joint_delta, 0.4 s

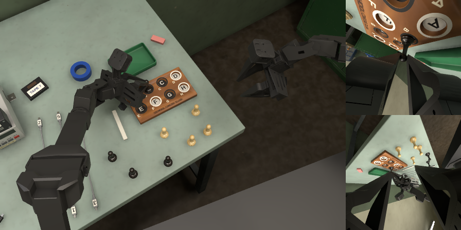R joints 44 15 95 35 38 -55, 396 -50 160, 17 65 -74, -97 24 -1, 43. L joints 19 35 92 77 40 -95, 557 165 56, 29 -77 -57, 86 47 -18, 12. Camera 35 278 939, 40 -16 -90, -36 -93 0

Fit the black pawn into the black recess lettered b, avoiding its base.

L498504499508499479498
